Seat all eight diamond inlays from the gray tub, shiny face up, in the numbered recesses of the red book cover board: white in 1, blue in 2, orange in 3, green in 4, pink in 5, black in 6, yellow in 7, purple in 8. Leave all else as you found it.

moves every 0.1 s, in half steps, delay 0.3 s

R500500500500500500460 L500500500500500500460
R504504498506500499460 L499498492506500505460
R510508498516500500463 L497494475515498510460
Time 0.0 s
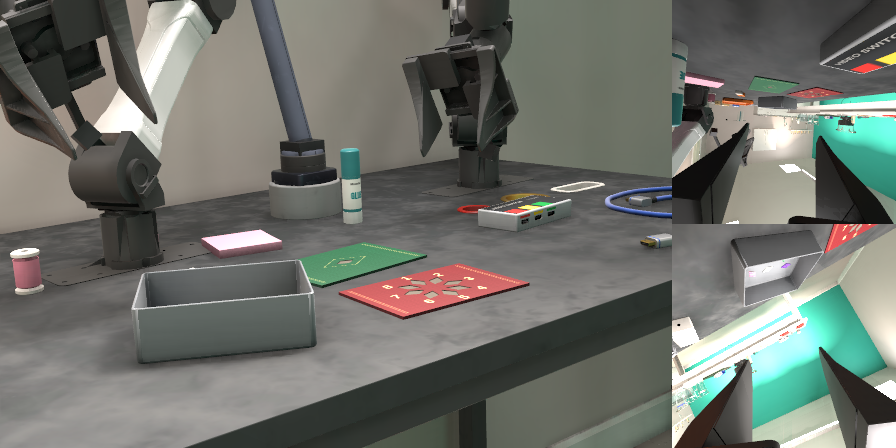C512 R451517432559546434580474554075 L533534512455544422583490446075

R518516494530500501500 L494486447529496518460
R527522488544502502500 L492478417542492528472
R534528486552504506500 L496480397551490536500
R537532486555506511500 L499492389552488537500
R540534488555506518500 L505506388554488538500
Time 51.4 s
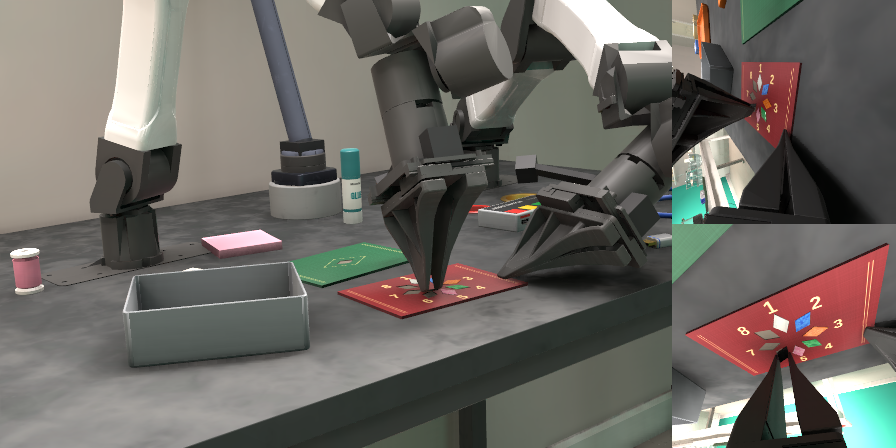C512 R520556439517589457594500535011 L536558449425557467552582523000

hold
hold
R499506517506498502500
R500502510503498500510
R501502508503498500505
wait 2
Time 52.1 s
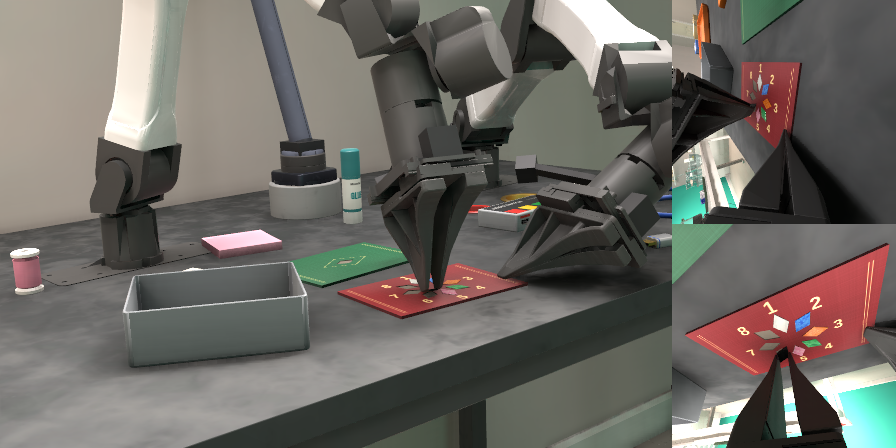C512 R520556439516588456594500535011 L536558449425557467552582523000

R501498508
R498482503504500501500
R492460494506502505500
R471434479513506506500
R443418462521512506484
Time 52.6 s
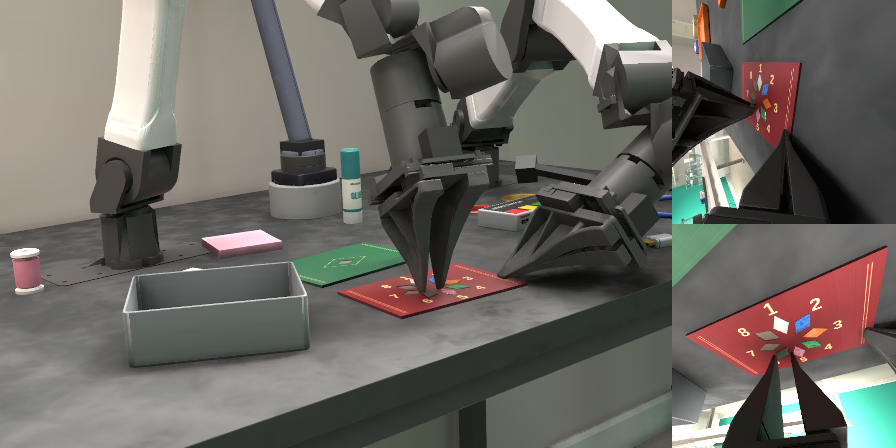C512 R520556439516589457594500535016 L536558449425557467552582523000

R410426446527514508500
R393444438528514510500
R384464433531514509500
R387478433529514508500
R404516444531514507500
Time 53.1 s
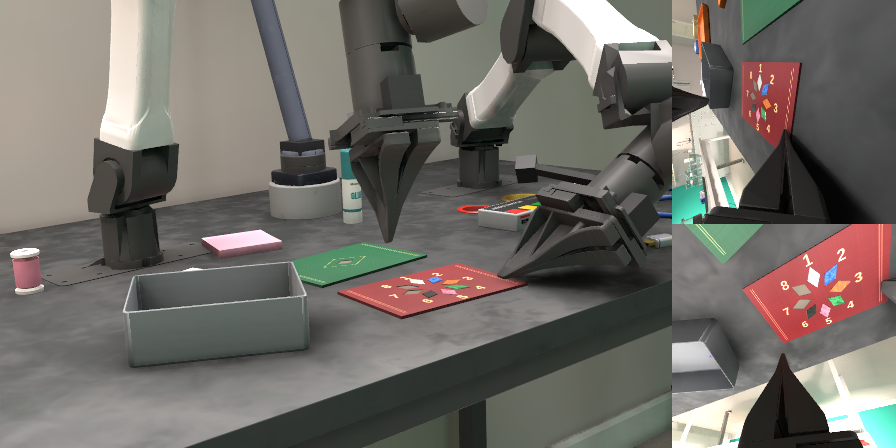C512 R507542431508595469596501528000 L536558449425557467552582523000

R426552461528512507500
R454562481522508505500
R478548495
R493526502504502501500
hold
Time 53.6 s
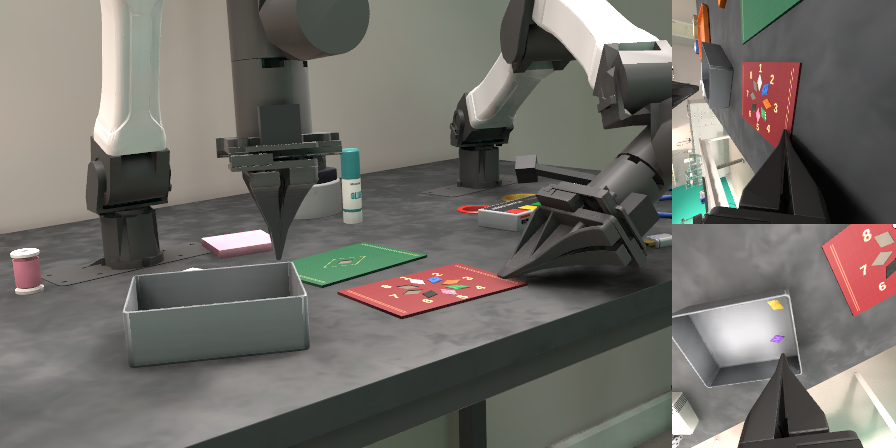C512 R485545418499600491598502518000 L536558449425557467552582523000

hold
hold
R498504503500514500500
R493500505500532500500
R486498512501560498500
R480496515500586497500
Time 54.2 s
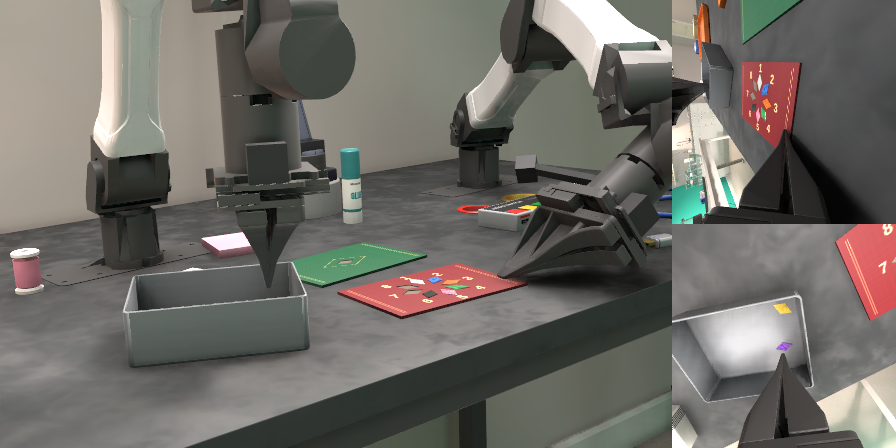C512 R484548418499600493599502517000 L536558449425557467552582523000

R475496518497602498500
R475496521497606498500
R474498523497608498500
R476502524497606498500
R477508522498600496500
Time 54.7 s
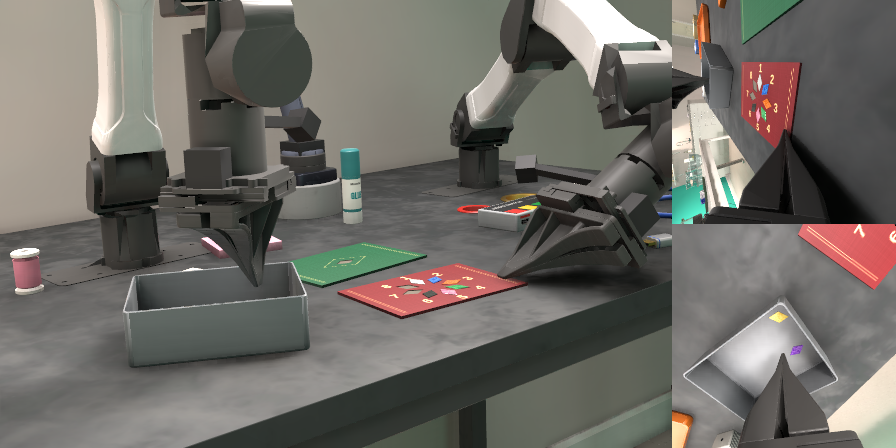C512 R480548421497600495594502465000 L536558449425557467552582523000

R481510518498592496500
R486510512498568499500
R494508508498546499500
R498504503498524499500
hold
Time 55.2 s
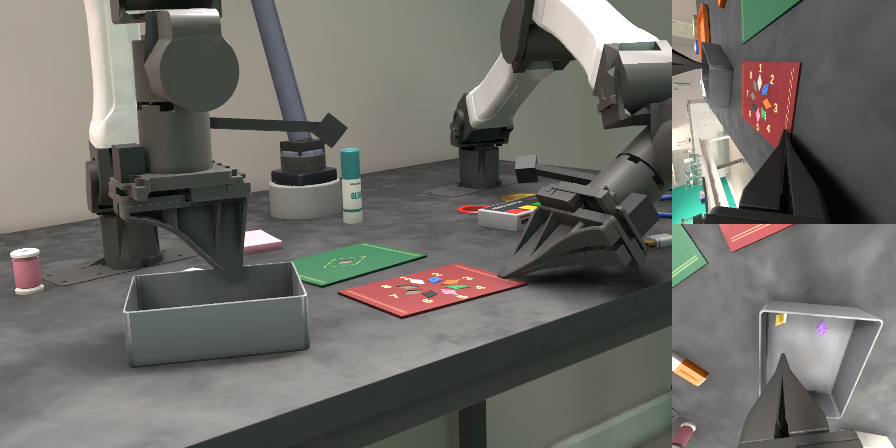C512 R475549426496600497537499407000 L536558449425557467552582523000

hold
R516508505
R535516510
R545524511
R544528509
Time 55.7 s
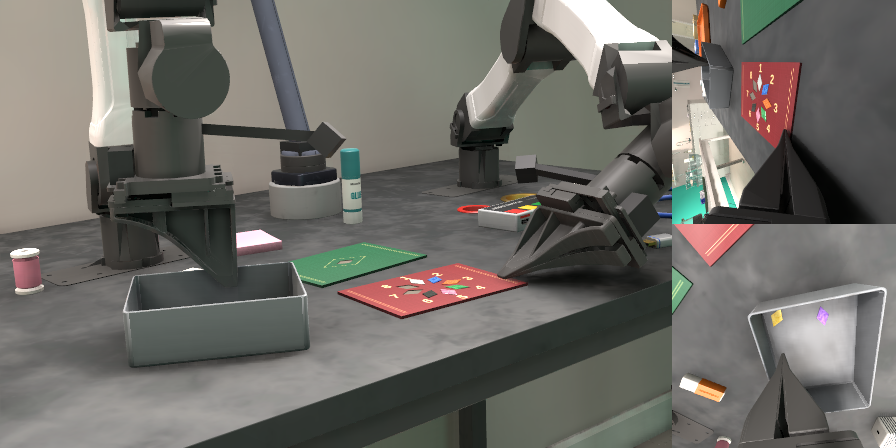C512 R474550427496600498517498401000 L536558449425557467552582523000

R528528507
R512524507
R499518507503498502500
R493514505502498504500
R491510498502500504500
